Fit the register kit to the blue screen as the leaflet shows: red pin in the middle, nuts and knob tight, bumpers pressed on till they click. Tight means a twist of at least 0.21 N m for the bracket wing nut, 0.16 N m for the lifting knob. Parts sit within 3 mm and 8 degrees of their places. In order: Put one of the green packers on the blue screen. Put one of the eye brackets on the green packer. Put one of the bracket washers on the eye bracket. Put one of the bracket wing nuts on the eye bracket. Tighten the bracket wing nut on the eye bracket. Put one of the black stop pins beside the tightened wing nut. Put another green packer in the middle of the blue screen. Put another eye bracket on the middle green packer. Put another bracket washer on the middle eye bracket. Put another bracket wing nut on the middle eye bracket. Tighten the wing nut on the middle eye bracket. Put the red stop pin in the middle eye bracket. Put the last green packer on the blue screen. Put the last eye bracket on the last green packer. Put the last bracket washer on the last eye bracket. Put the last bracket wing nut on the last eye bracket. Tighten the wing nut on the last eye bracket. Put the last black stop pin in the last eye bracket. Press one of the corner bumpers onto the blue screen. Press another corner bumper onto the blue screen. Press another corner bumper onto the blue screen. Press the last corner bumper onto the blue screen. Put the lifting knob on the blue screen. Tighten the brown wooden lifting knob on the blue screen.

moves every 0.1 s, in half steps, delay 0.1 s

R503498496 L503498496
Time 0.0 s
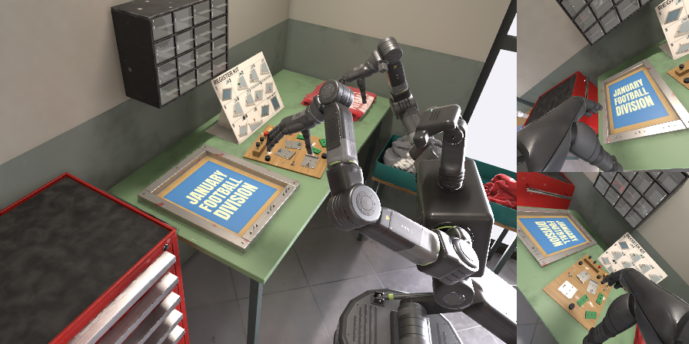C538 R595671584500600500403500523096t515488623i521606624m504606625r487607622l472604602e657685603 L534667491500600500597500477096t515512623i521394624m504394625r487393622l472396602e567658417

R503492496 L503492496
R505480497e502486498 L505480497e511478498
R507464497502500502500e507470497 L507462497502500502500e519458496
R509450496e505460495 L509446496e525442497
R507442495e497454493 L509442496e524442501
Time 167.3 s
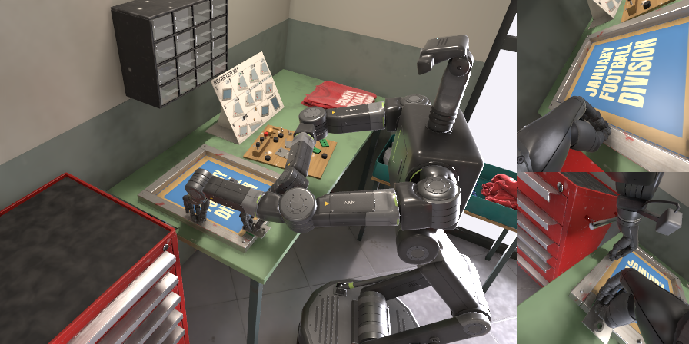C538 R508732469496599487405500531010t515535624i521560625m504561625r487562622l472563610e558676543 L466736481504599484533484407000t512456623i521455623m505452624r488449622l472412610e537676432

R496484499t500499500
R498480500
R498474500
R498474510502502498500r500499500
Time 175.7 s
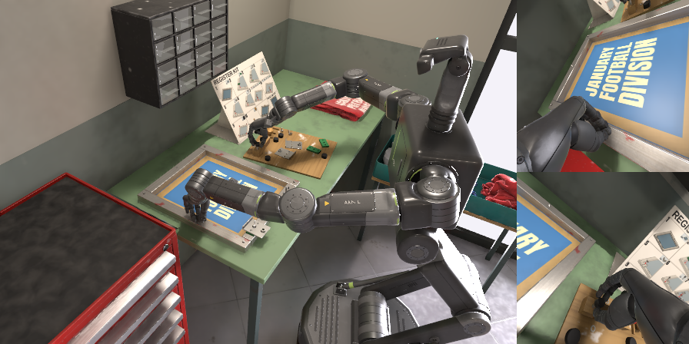C538 R511730589500600500413500550017t515531625i524562626m506563626r491540566l479539559e604665606 L466736481504599484533484407000t512456623i521455623m505452624r488449622l472412610e537676431

Rt500505500i500494500m500494500
Rt500500499i500499500m500494500
Rt500503499i499496499m500499499
R496502499t501509497i499495498m500498498r499500499
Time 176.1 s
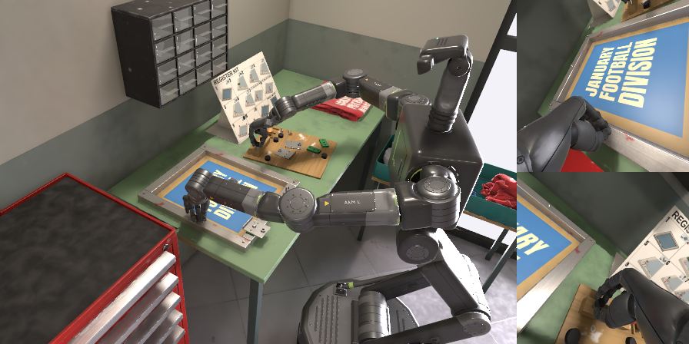C538 R511730589500600500413500550012t515531625i524559626m506558626r491540566l479539559e604665606 L466736481504599484533484407000t512456623i521455623m505452624r488449622l472412610e537676431

Rt501514497i499493498m500498498r500500497l500500498
Rt502512497i499494498l501500497
Rm500496498r500500497
R496488497i498493498r500500497l501501497
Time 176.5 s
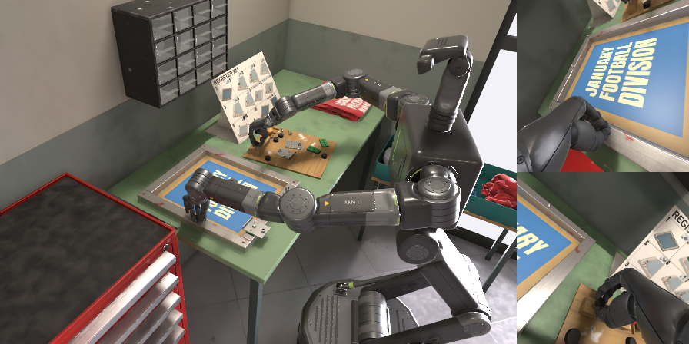C538 R511730589500600500413500550010t514534625i525558626m507559625r491540564l479539557e604665606 L466736481504599484533484407000t512456623i521455623m505452624r488449622l472412610e537676431

R496464497e502482502
R495436485t502511497r500500497l500500498e498474502
R491416462r500500497l500500498e488470498
R488426424l500500498e468476488
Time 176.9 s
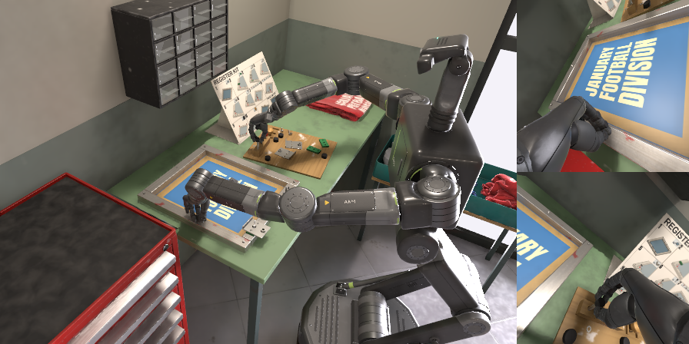C538 R511722588500600500414500550010t515533625i524559626m507559625r491540560l479539555e604663606 L466736481504599484533484407000t512456623i521455623m505452624r488449622l472412610e537676431

R481454388t502512496r500501497l500501498e446486475
R480484364t502513496i498492497m499495498l500501498e426496461
R480498353
R480498353t502513496r499501499l500501499
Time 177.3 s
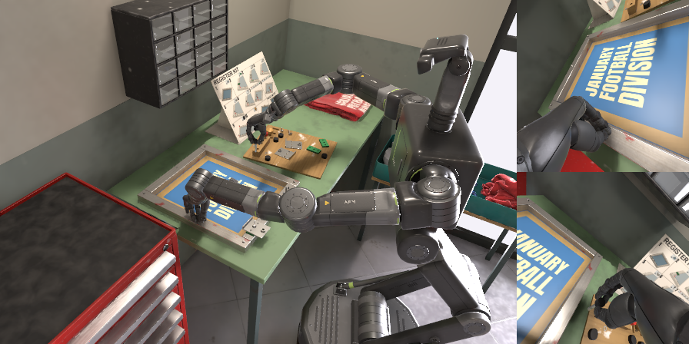C538 R509714566500600500413499550010t514534625i524559626m506559625r491541557l479540552e595659602 L466736481504599484533484407000t512456623i521455623m505452624r488449622l472412610e537676431

R478500353
R478502353e413506422
R480502353r500502499e415502412
R480500353e419504403
